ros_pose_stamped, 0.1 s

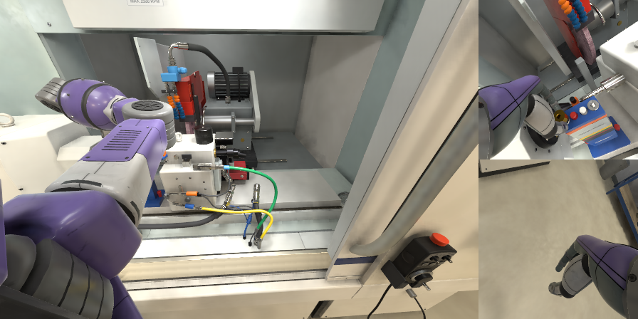R 59 -372 640, -48 4 -88, 68 -62 -39, 13, tips 14 27 125, 15 67 125, 6 43 74, -10 40 66. L 231 747 1184, -1 0 -100, -72 -70 1, 11, tips 16 -29 124, 16 -65 125, 7 -45 63, -10 -42 56. Base. Head 37 31. Camera 77 54 1456, 68 52 -52, 60 -80 0
right_pose: {position: {x: 0.0594, y: -0.3722, z: 0.6395}, orientation: {x: -0.875, y: -0.416, z: 0.213, w: 0.124}}
right_gripper: {position: 0.0131}
right_thumb: {thumb_x: 0.0144, thumb_y: 0.0270, thumb_z: 0.1246}
right_index: {index_x: 0.0151, index_y: 0.0667, index_z: 0.1254}
right_middle: {middle_x: 0.0062, middle_y: 0.0435, middle_z: 0.0742}
right_ring: {ring_x: -0.0098, ring_y: 0.0402, ring_z: 0.0656}
left_pose: {position: {x: 0.2307, y: 0.7468, z: 1.1837}, orientation: {x: 0.921, y: -0.389, z: -0.005, w: 0.002}}
left_gripper: {position: 0.0115}
left_thumb: {thumb_x: 0.0158, thumb_y: -0.0287, thumb_z: 0.1244}
left_index: {index_x: 0.0157, index_y: -0.0652, index_z: 0.1247}
left_middle: {middle_x: 0.0068, middle_y: -0.0451, middle_z: 0.0635}
left_ring: {ring_x: -0.0099, ring_y: -0.0420, ring_z: 0.0562}
base: {forward: 0.0000, left: 0.0000, turn_left: 0.000}
head: {pan: 0.649, tilt: 0.549}

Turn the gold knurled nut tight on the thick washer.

right_pose: {position: {x: 0.0595, y: -0.3721, z: 0.6397}, orientation: {x: -0.875, y: -0.416, z: 0.213, w: 0.124}}
right_gripper: {position: 0.0128}
right_thumb: {thumb_x: 0.0145, thumb_y: 0.0275, thumb_z: 0.1241}
right_index: {index_x: 0.0149, index_y: 0.0658, index_z: 0.1249}
right_middle: {middle_x: 0.0063, middle_y: 0.0432, middle_z: 0.0740}
right_ring: {ring_x: -0.0098, ring_y: 0.0402, ring_z: 0.0657}
left_pose: {position: {x: 0.2318, y: 0.7476, z: 1.1847}, orientation: {x: 0.810, y: -0.586, z: -0.004, w: 0.002}}
left_gripper: {position: 0.0000}
left_thumb: {thumb_x: 0.0163, thumb_y: -0.0403, thumb_z: 0.1214}
left_index: {index_x: 0.0167, index_y: -0.0563, index_z: 0.1222}
left_middle: {middle_x: 0.0069, middle_y: -0.0452, middle_z: 0.0633}
left_ring: {ring_x: -0.0099, ring_y: -0.0412, ring_z: 0.0567}
